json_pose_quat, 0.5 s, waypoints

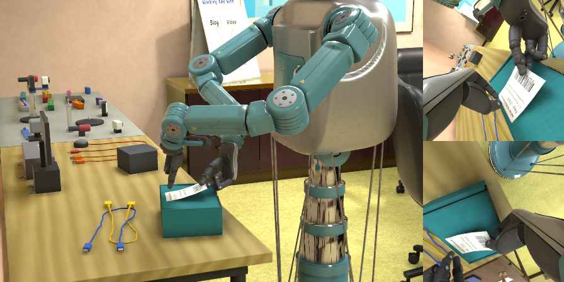R 414 107 885, 86 37 -34, -43 19 -88, 0, tips 15 39 124, 17 50 125, 6 44 67. L 507 94 897, 16 -4 -99, 19 98 -1, 0, tips 15 -36 124, 16 -58 126, 6 -44 74. Base. Camera 889 1803 1416, -27 -93 -23, -96 28 -2
{"right": {"position": [0.414, 0.107, 0.885], "rotation": [0.528, -0.594, 0.562, -0.228], "gripper": 0.000, "thumb": [0.015, 0.039, 0.124], "index": [0.017, 0.050, 0.125], "middle": [0.006, 0.044, 0.067]}, "left": {"position": [0.507, 0.094, 0.897], "rotation": [0.084, 0.092, 0.992, -0.014], "gripper": 0.000, "thumb": [0.015, -0.036, 0.124], "index": [0.016, -0.058, 0.126], "middle": [0.006, -0.044, 0.074]}, "base": [0.000, 0.000, 0.000]}

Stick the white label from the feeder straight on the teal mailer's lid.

{"right": {"position": [0.414, 0.108, 0.885], "rotation": [0.529, -0.595, 0.561, -0.228], "thumb": [0.017, 0.046, 0.122], "index": [0.017, 0.051, 0.124], "middle": [0.006, 0.044, 0.066]}, "left": {"position": [0.508, 0.096, 0.887], "rotation": [0.085, 0.094, 0.992, -0.014], "gripper": 0.001, "thumb": [0.015, -0.036, 0.125], "index": [0.015, -0.058, 0.126], "middle": [0.006, -0.044, 0.075]}, "base": [0.000, 0.001, 0.000]}
